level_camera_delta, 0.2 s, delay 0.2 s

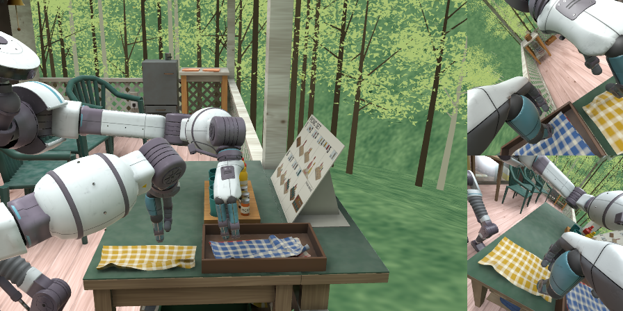R -180 525 993, 0 100 1, -6 -1 100, 31, tips 21 32 153, 30 84 154, 6 84 154. L -8 524 1005, 9 100 1, -6 -1 100, 32, tips 21 -32 153, 30 -84 155, 6 -84 154. Base. Camera 633, 0 31 95, 100 -1 0

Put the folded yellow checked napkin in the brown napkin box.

R430502493500500501500t500500500i500500500m500500500 L430502492499500506501t500500500i500500500m500500500
